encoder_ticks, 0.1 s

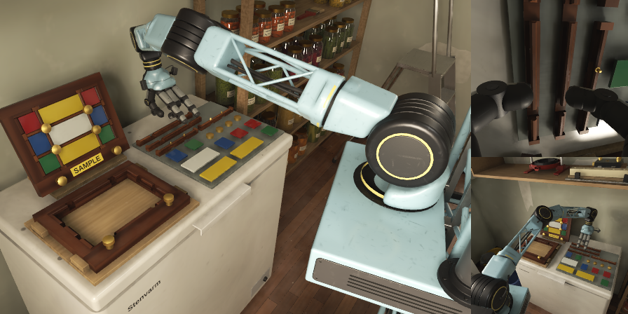R joints 8 79 -52 49 47 82 151, 806 -380 922, -25 6 -97, -93 26 26, 31, tips 0 -28 158, 30 124 157, 0 26 160, -30 125 157. Torso joints 621. Base. Camera 141 690 1649, 28 -76 -58, -93 -37 4
2133,2952,1460,2611,2586,2986,3761,31,0,-28,158,30,124,157,0,26,160,-30,125,157,621,0,0,2048

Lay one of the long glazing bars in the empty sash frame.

2152,2971,1468,2577,2591,2985,3769,31,0,-28,158,30,124,157,0,26,160,-30,125,157,621,0,0,2048
